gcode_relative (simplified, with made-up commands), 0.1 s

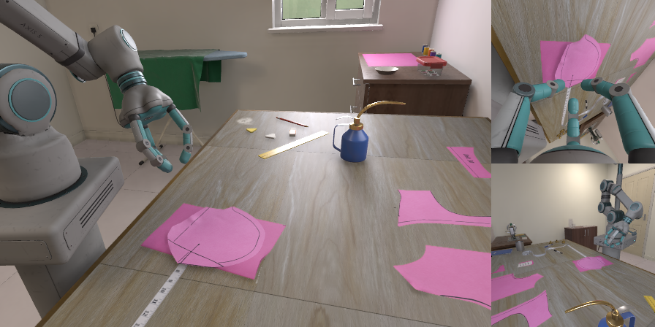R 104 -248 905, -39 -42 -82, -56 -60 57, 35, tips 0 -28 179, 23 14 179, -23 14 179. Camera -535 -455 1220, 89 6 -45, 4 -100 -5

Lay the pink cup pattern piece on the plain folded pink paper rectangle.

G91 G1 X0.0 Y0.0 Z0.0 A0.0 B0.0 C0.0 S35.4
